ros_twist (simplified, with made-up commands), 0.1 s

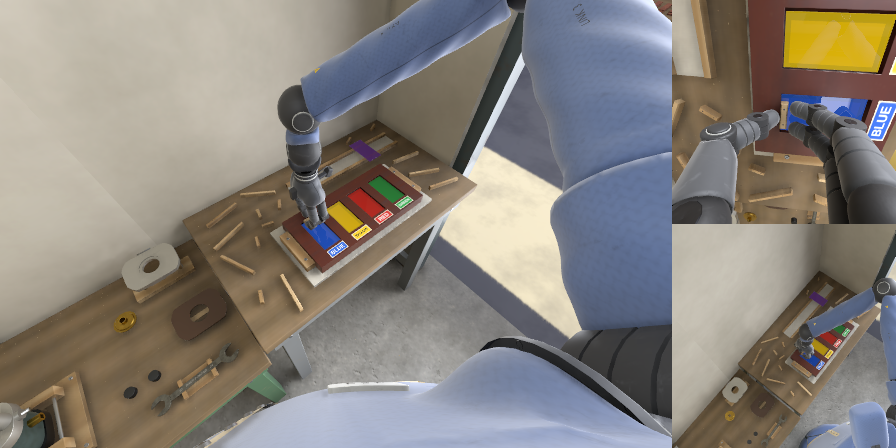R 667 -62 68, 7 2 -100, -90 -44 -8, 12, tips 0 -18 176, 15 17 178, -15 17 178. Base. Head -13 53. Camera 130 -22 743, 58 -13 -80, -23 -97 0

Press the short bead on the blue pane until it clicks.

twist: {linear: {x: 0.002, y: -0.005, z: 0.012}, angular: {x: -0.05, y: 0.25, z: -0.02}}
gripper: {position: 0.013}
thumb: {thumb_x: 0.000, thumb_y: 0.000, thumb_z: 0.000}
index: {index_x: 0.000, index_y: 0.000, index_z: 0.000}
middle: {middle_x: 0.000, middle_y: 0.000, middle_z: 0.000}
cmd_vel: {linear: {x: 0.000, y: 0.000}, angular: {z: 0.00}}
head: {pan: 0.00, tilt: 0.00}
